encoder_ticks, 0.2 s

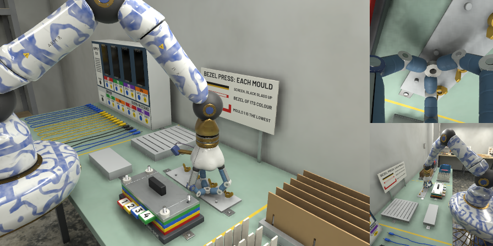R joints 22 48 -5 97 7 35 -36, 504 -207 15, 0 1 -100, 100 9 0, 17, tips 0 -15 131, 16 8 132, -15 8 132. Torso joints 574. Base. Camera 96 -732 473, 51 78 -35, 83 -55 -2
2295,2598,1992,3149,2132,2450,1635,17,0,-15,131,16,8,132,-15,8,132,574,0,0,2048

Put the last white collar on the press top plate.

2306,2533,1987,3173,2124,2492,1625,2,0,-14,130,11,6,130,-11,7,129,574,0,0,2048
